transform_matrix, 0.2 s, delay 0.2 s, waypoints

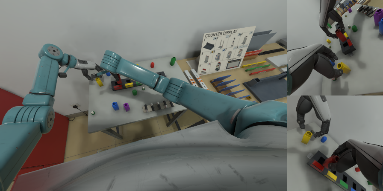R 546 43 103, 0 -1 -100, 100 -2 0, 21, tips 15 27 124, 21 63 125, 4 63 125. L 592 177 87, 0 -1 -100, -28 96 -1, 38, tips 15 -21 124, 21 -73 125, 4 -76 125. Base. Camera 130 -16 552, 48 -12 -87, -25 -97 0
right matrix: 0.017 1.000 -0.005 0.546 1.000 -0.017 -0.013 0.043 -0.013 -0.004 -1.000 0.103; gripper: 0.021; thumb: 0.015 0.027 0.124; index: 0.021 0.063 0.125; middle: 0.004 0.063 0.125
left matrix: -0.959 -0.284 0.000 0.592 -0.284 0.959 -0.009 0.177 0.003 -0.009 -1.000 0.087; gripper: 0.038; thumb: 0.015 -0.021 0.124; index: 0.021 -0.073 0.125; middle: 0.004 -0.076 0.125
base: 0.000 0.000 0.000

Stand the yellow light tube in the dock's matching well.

right matrix: -0.041 0.999 0.000 0.554 0.999 0.041 0.003 0.062 0.003 0.001 -1.000 0.088; gripper: 0.007; thumb: 0.017 0.043 0.119; index: 0.020 0.054 0.122; middle: 0.004 0.058 0.123
left matrix: -0.958 -0.287 0.001 0.592 -0.287 0.958 -0.007 0.177 0.001 -0.007 -1.000 0.087; gripper: 0.044; thumb: 0.015 -0.018 0.124; index: 0.021 -0.077 0.125; middle: 0.004 -0.077 0.125
